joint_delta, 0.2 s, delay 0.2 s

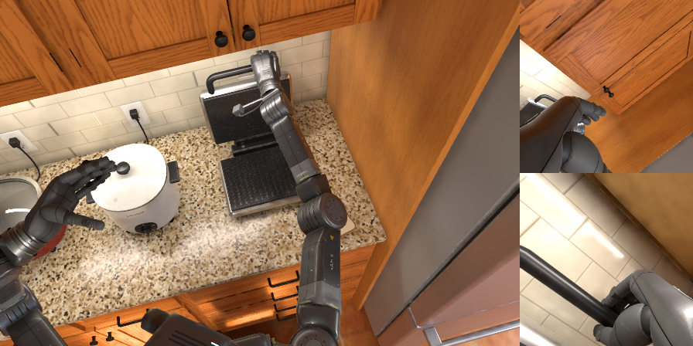R joints 81 23 -46 43 20 -22 29, 826 -299 365, 80 -5 -60, 60 1 80, 5, tips 14 30 124, 21 51 125, 4 49 124, -12 52 122, -27 59 109. L joints 82 36 -14 119 87 -63 109, 321 73 642, -18 -98 8, -98 17 -11, 96, tips 15 12 123, 21 -106 124, 4 -106 125, -13 -107 122, -28 -104 102. Torso joints 380. Camera -79 -167 1232, 52 -5 -85, -23 -97 -9

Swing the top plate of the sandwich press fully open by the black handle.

R500499501500497498502517t501492500i500513501m500515501r500512499l500510500 L500500500500500500499500
